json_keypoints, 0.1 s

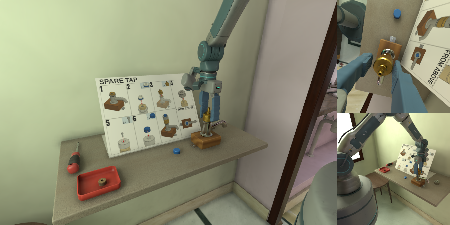R 607 -133 122, -1 0 -100, 100 -1 -1, 52. Base. Camera 98 324 381, 82 -46 -36, -48 -88 2
{"arm": {"points": [607.8, -133.3, 241.9, 571.0, -132.6, 122.2, 642.6, -133.6, 121.6]}, "base": [0.0, 0.0, 0.000]}

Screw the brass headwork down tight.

{"arm": {"points": [604.3, -122.8, 241.5, 572.3, -138.5, 121.5, 635.7, -105.2, 121.6]}, "base": [0.0, 0.1, 0.000]}
